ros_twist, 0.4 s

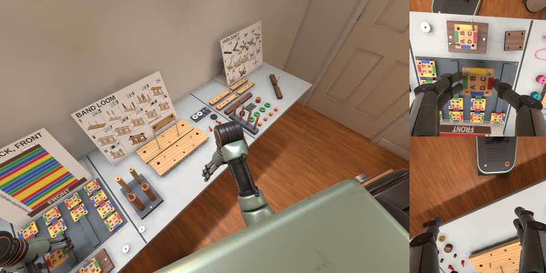R 393 -216 135, 0 0 -100, 0 100 0, 126, tips 0 -75 146, 12 74 147, -12 74 147. L 333 392 113, 0 0 -100, -38 92 0, 50, tips 0 34 146, 12 -33 147, -12 -33 146. Base. Camera 121 -27 787, 56 -23 -80, -38 -92 0

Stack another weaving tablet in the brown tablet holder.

right_twist: {linear: {x: 0.000, y: 0.000, z: 0.000}, angular: {x: 0.00, y: 0.00, z: 0.00}}
right_gripper: {position: 0.126}
right_thumb: {thumb_x: 0.000, thumb_y: 0.000, thumb_z: 0.000}
right_index: {index_x: 0.000, index_y: 0.000, index_z: 0.000}
right_middle: {middle_x: 0.000, middle_y: 0.000, middle_z: 0.000}
left_twist: {linear: {x: -0.126, y: -0.120, z: -0.013}, angular: {x: 0.00, y: 0.00, z: 0.00}}
left_gripper: {position: 0.035}
left_thumb: {thumb_x: 0.000, thumb_y: 0.000, thumb_z: 0.000}
left_index: {index_x: 0.000, index_y: 0.000, index_z: 0.000}
left_middle: {middle_x: 0.000, middle_y: 0.000, middle_z: 0.000}
cmd_vel: {linear: {x: 0.000, y: 0.000}, angular: {z: 0.000}}
